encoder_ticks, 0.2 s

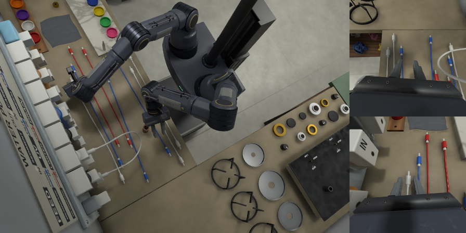R joints -21 75 -18 46 -43 76 112, 660 -185 892, 9 -64 -76, -99 -14 0, 29. L joints 9 39 38 112 -74 92 150, 422 236 970, 8 64 -76, 99 -12 0, 30. Torso joints 522. Base. Camera 663 385 2087, -29 -16 -94, -86 48 18
1811,2899,1844,2574,1555,2914,3325,29,2151,2493,2478,3322,1209,3092,3753,30,522,0,0,2048

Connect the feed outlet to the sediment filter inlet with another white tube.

1815,2913,1842,2575,1556,2900,3335,29,2151,2493,2478,3322,1209,3092,3754,30,522,0,0,2048
